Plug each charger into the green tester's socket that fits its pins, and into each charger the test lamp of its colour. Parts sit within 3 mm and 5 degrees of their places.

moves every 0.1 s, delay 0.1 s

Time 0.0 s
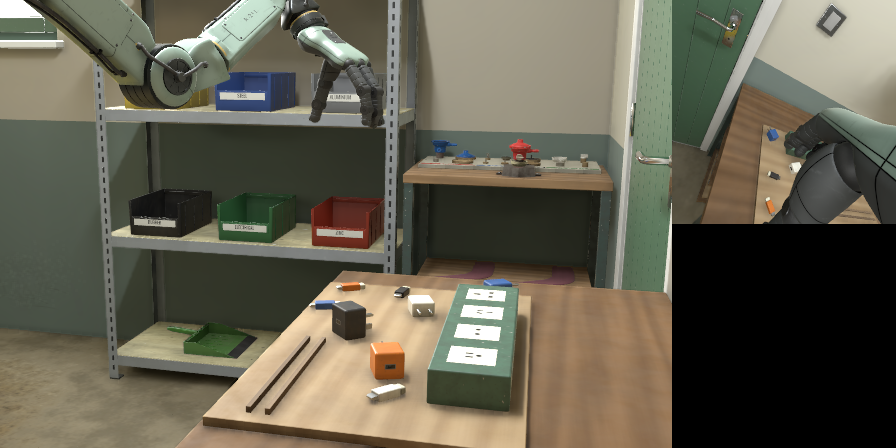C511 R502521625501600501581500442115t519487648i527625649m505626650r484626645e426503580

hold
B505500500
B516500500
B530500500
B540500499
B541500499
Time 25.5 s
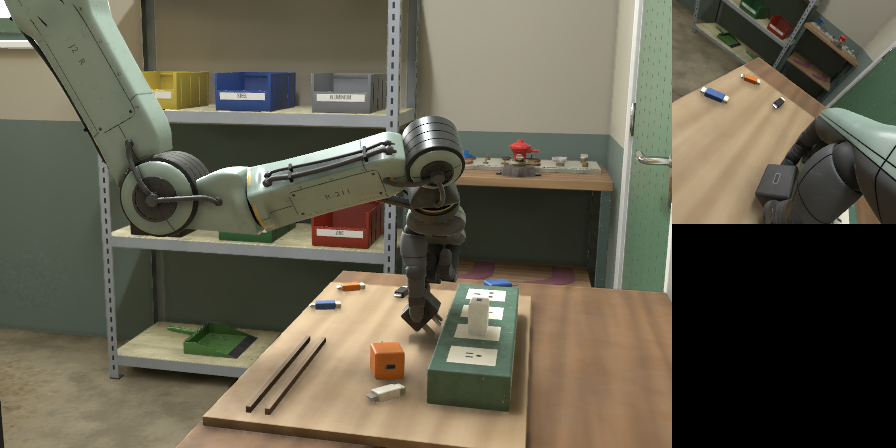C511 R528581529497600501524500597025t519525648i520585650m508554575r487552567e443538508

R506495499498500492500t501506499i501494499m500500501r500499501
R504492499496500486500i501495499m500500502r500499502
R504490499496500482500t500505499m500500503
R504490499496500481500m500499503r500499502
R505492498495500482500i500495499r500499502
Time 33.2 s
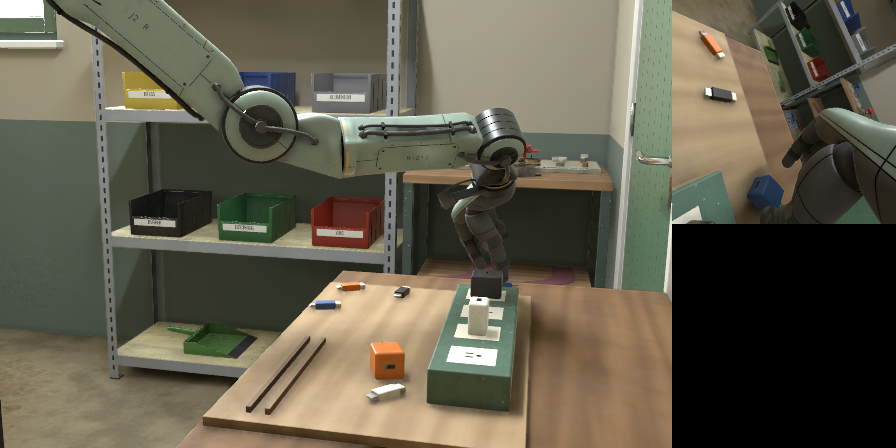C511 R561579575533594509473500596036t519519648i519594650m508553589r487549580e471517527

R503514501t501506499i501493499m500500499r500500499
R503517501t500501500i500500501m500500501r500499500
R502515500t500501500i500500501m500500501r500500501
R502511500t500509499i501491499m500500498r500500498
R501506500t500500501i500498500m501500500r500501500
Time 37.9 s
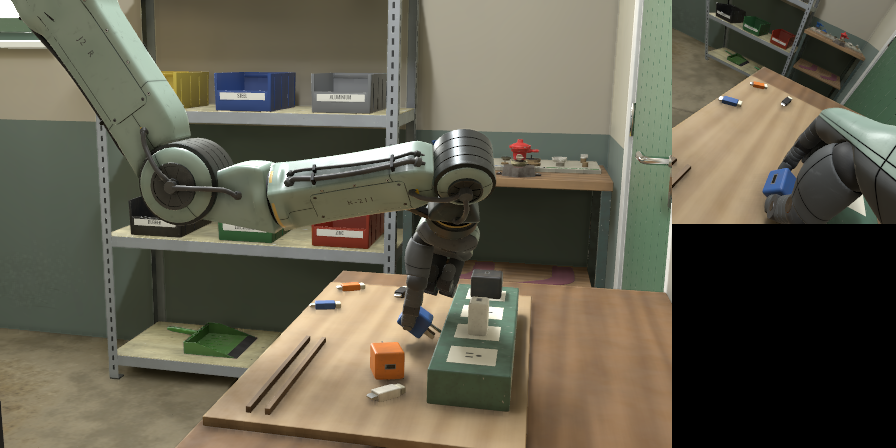C511 R525581519478597506524500597015t520532648i521578650m508554576r487552567e451534503

R502490500496501485500t501505499i501495499m500500501
R502490500496501484500m500500502r500499502
R503491499496500483500t500504499m500499503r500499502
R504492498496500483500i500495499m500499503r500499503
R504493499496500483500
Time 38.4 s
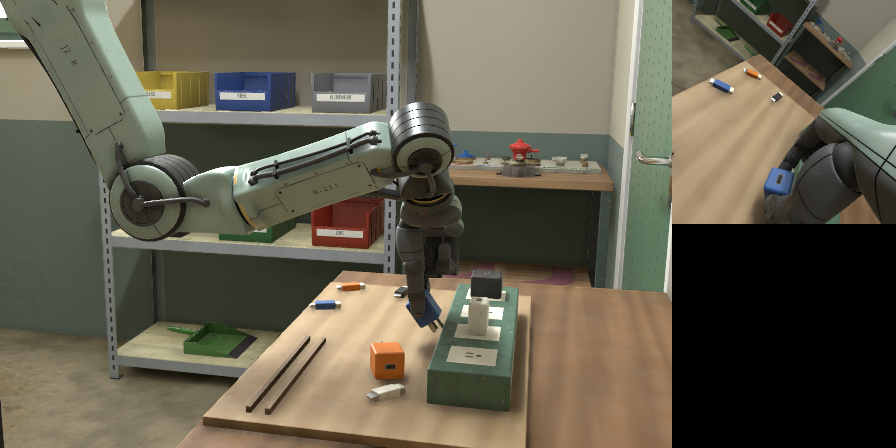C511 R527576519507600499524500597016t520531648i521578650m508553578r487551569e440540506

R505494499496500483500i500496499m500500502
R505496499495500483500r500500501
R506497498495500483500
R505497499496500484500
R504497499497500485500m500500501r500499501
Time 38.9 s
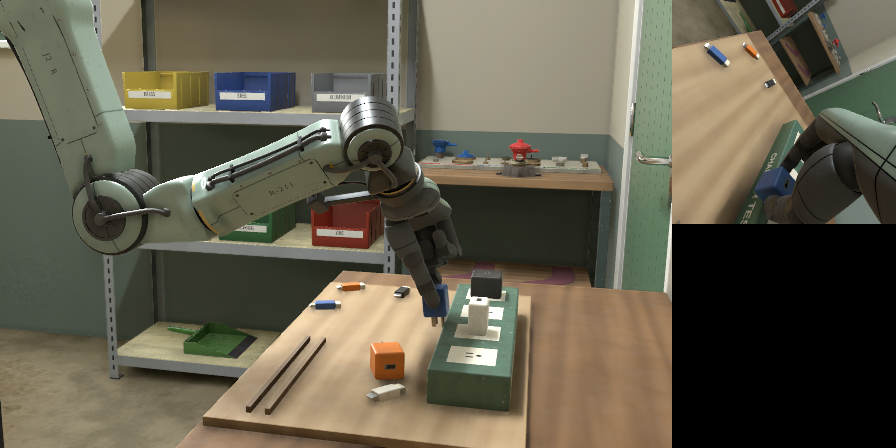C511 R532572517541591490524500597016t520531648i520578650m508553581r487550572e425545509

R501497500498500491500
R499496500
R499492499
R498490496
R499491484501499502500
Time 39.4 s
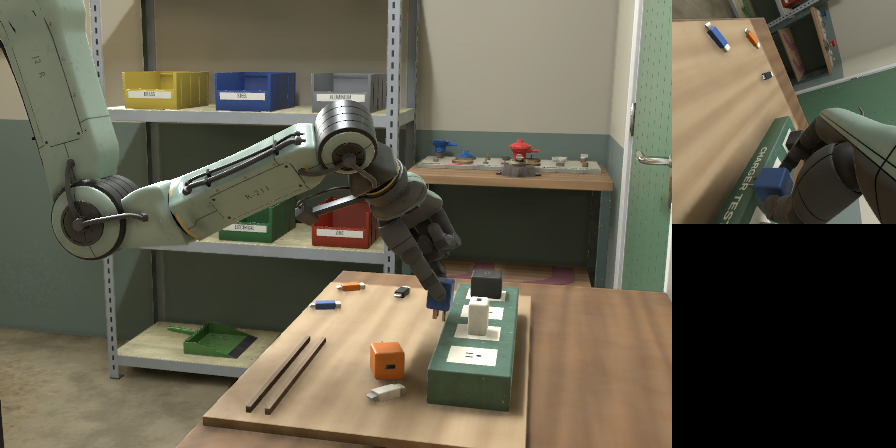C511 R533569517550585488524500597016t520531648i520578650m508553581r487549573e421546510

R500493470501500504500
R502497460501500505500
R503500455501500505500
R505501454501500506500
R507500456501500506500
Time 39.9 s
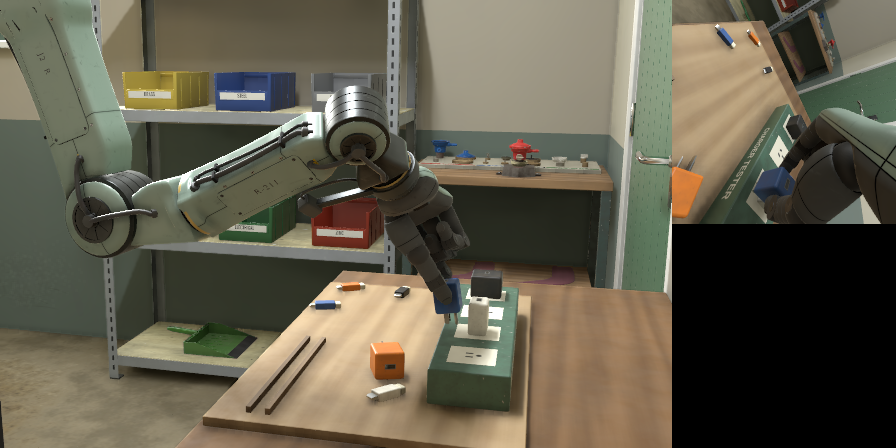C511 R533567498544589490524499597016t520531648i520578650m508553581r487549573e431543501

R512500461501500505500
R515500469500500504500
R510500483500501503500
hold
hold
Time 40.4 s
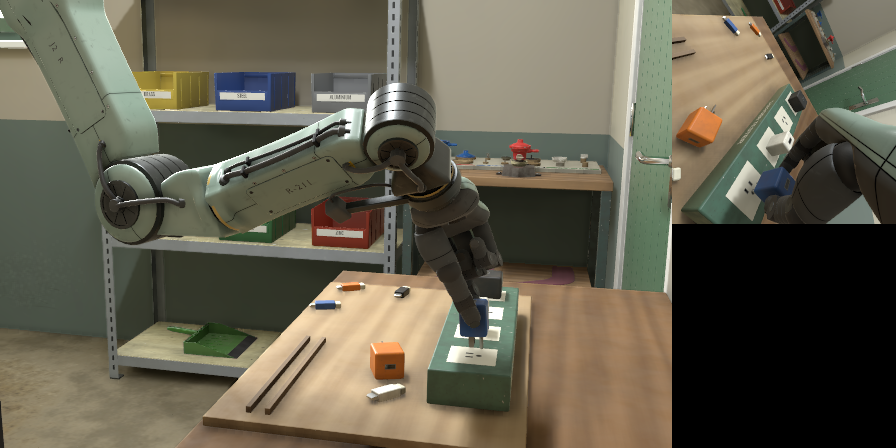C511 R538568482537593492524499597016t520531648i520578650m508553581r487549573e441537493

hold
R500500500500499501500t500505499i501494499m500500501
R501501500501498503500t500509498i501491498m500500499r500501499
R502502500502498503500t501512498i502488497m500501497r500501498
R501503500502498503500m500500497r500501497
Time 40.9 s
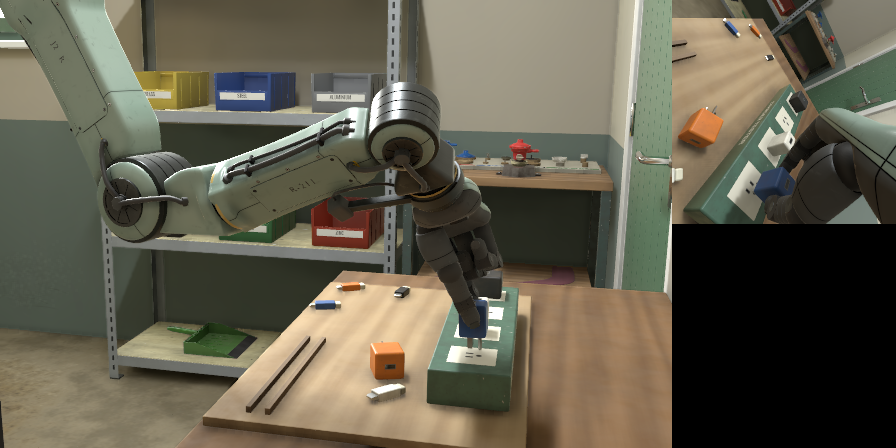C511 R538568482535594493522499597015t519531648i520578650m508553581r487550572e443536492

R500505500m500500497r500501497
R500506500501500501500m500501497r500501497
R499507500
R500506500500500500500
hold
